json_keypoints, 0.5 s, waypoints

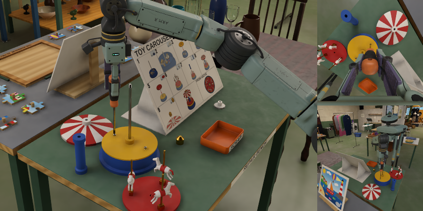R 781 298 229, 0 1 -100, 83 -56 0, 31. Base. Camera -20 1034 835, 55 -65 -52, -74 -67 4
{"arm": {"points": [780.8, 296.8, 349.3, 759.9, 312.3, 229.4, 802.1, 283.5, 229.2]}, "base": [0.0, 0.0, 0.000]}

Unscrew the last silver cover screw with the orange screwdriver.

{"arm": {"points": [782.0, 298.2, 349.6, 785.9, 318.7, 229.6, 779.5, 277.6, 229.5]}}
